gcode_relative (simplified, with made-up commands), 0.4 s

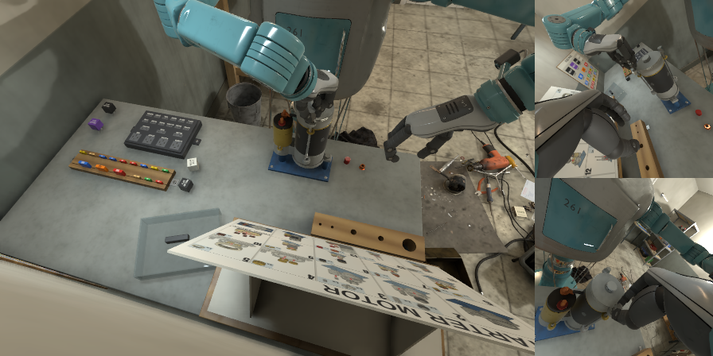R 439 59 261, -5 2 -100, -76 64 5, 1, tips 16 35 124, 16 59 125, 7 44 65. L 496 249 262, 0 0 -100, -24 97 0, 36, tips 15 -21 124, 24 -72 125, 6 -72 125. Base. Camera 847 83 668, -49 -16 -85, -26 97 -4

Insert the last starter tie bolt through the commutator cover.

T1 G91 G1 X0.4 Y1.0 Z-4.5 A-0.5 B0.1 C0.0 S0.0
T2 G91 G1 X0.0 Y0.0 Z0.0 A0.0 B0.0 C0.0 S36.4
